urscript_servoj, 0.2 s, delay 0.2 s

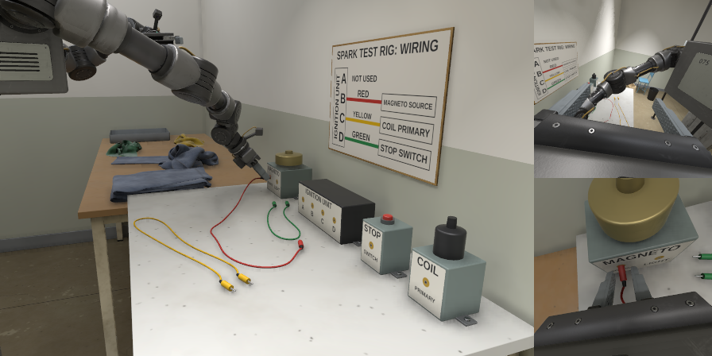R joints 66 1 -93 38 -41 -45 -44, 740 -143 59, 58 -26 -77, -41 -91 0, 29. L joints 69 35 -48 96 -55 46 -120, 494 58 493, -33 -94 -9, -94 34 -5, 110. Torso joints 898. Base. Camera -163 -1102 383, 67 70 -25, 72 -69 0
servoj([1.1459, 0.0170, -1.6216, 0.6646, -0.7231, -0.7811, -0.7685]) # right
rq_move(188) # right
servoj([1.1988, 0.6095, -0.8366, 1.6817, -0.9577, 0.8094, -2.0914]) # left
rq_move(0) # left
set_torso([0.898])
set_base([0.000, 0.000, 0.0000])

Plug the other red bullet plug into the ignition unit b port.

servoj([1.1512, 0.0312, -1.6108, 0.7032, -0.7482, -0.8021, -0.7478]) # right
rq_move(184) # right
servoj([1.1981, 0.6098, -0.8355, 1.6841, -0.9572, 0.8081, -2.0898]) # left
set_base([0.000, 0.000, 0.0004])
